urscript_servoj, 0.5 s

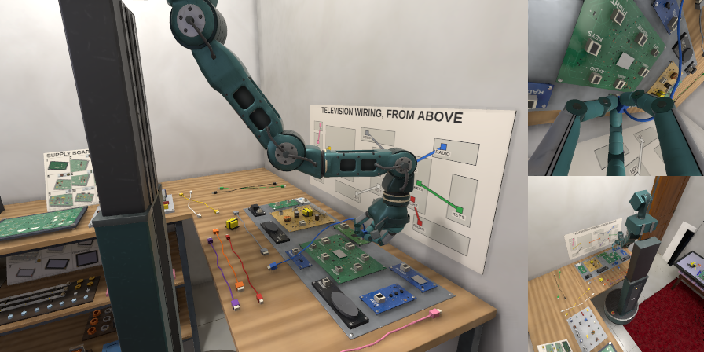R joints 19 29 62 -3 -89 -119, 518 -72 897, -12 58 -80, -13 79 60, 7, tips 0 -6 150, 13 8 151, -13 8 151. Torso joints 811. Base. Camera 97 -704 1294, 19 94 -28, 98 -22 -5
servoj([0.3373, 0.5018, 1.0853, -0.0548, -1.5554, -2.0846])
rq_move(242)
set_thumb([0.000, -0.006, 0.150])
set_index([0.013, 0.008, 0.151])
set_middle([-0.013, 0.008, 0.151])
set_torso([0.811])
set_base([0.000, 0.000, 0.0000])

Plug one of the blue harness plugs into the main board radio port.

servoj([0.3388, 0.5024, 1.0950, -0.0556, -1.5647, -2.0846])
rq_move(228)
set_thumb([0.000, -0.005, 0.150])
set_index([-0.018, -0.011, 0.125])
set_middle([0.018, -0.011, 0.125])
set_torso([0.794])
set_base([0.000, 0.000, -0.0001])
